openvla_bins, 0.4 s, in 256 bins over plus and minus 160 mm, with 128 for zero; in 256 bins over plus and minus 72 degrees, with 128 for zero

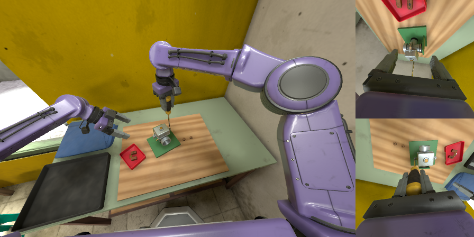R -46 -57 536, 0 67 75, -76 48 -43, 30. L -240 45 558, 63 42 66, -21 -72 66, 85. Base. Camera 641, 0 -67 -74

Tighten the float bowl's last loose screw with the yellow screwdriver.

126 117 115 128 80 74 0 128 128 128 128 128 128 231 128 128 128
